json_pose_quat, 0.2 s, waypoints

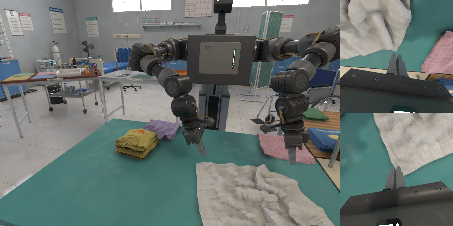R 580 -51 847, -1 39 -92, 98 -17 -8, 3. L 599 266 864, 7 20 -98, -97 25 -1, 4. Base. Camera 1242 -55 1277, -91 -18 -37, -19 98 0
{"right": {"position": [0.580, -0.051, 0.847], "rotation": [0.156, -0.754, -0.625, -0.126], "gripper": 0.003}, "left": {"position": [0.599, 0.266, 0.864], "rotation": [0.088, -0.610, 0.785, 0.060], "gripper": 0.004}, "base": [0.000, 0.000, 0.000]}

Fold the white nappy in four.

{"right": {"position": [0.580, -0.051, 0.845], "rotation": [0.153, -0.752, -0.629, -0.122], "gripper": 0.008}, "left": {"position": [0.599, 0.266, 0.863], "gripper": 0.007}}
